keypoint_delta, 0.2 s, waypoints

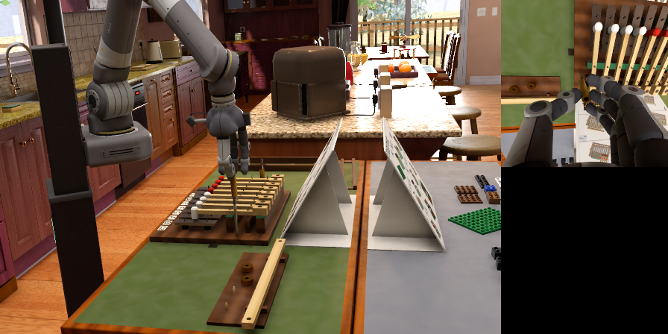R -74 415 1446, 4 99 11, 21 -12 97, 12, tips 0 -17 175, 30 12 177, 0 18 178, -30 14 177. Base. Camera 627, -2 27 96, 100 6 0

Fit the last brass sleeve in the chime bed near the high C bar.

R500504501503499512498502489t500503499i500501500m500495498r500500500 B500500500
